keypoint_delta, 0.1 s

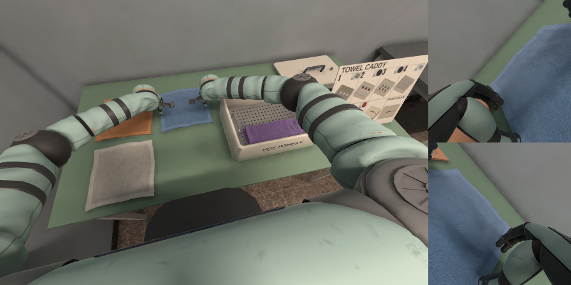R -40 568 518, 1 100 0, -24 0 97, 50, tips 13 8 104, 18 70 105, 4 70 105. L -238 567 471, 0 100 0, 24 0 -97, 50, tips 13 -8 104, 18 -71 105, 3 -70 105. Base. Camera 1402, 2 89 46, 100 -2 0

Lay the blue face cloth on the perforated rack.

R501517500498501505500500496t500500500i500500500m500499500 L501517499502501496500500505t500500500i500500500m500500500 B500500500
